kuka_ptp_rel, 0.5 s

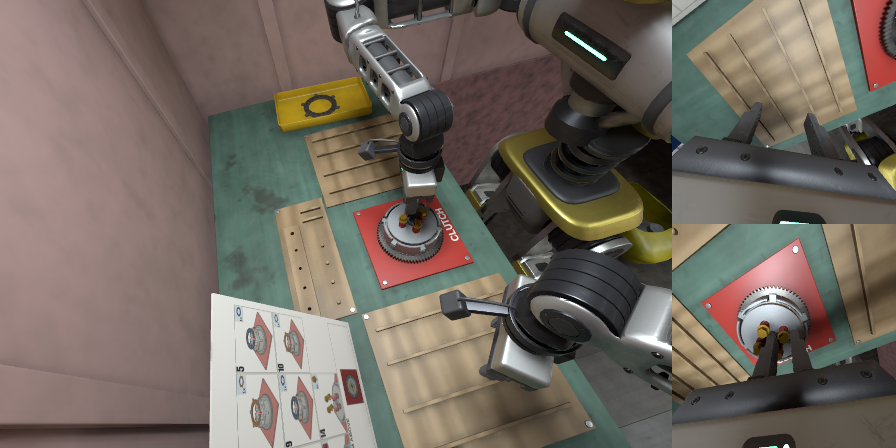R joints 84 20 -97 118 -99 85 -66, 311 -18 93, 0 0 -100, -26 -97 0, 18. L joints 106 75 -115 134 -93 81 -164, 309 273 127, 0 0 -100, -67 -74 0, 60. Torso joints 467. Base. Camera 505 312 599, -7 -54 -84, -96 26 -9

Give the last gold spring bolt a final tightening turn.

R: PTP_REL {A1 -0.20, A2 -0.01, A3 -0.20, A4 -0.11, A5 -0.30, A6 -0.18, A7 -0.24}
R: GRIP(0.2)
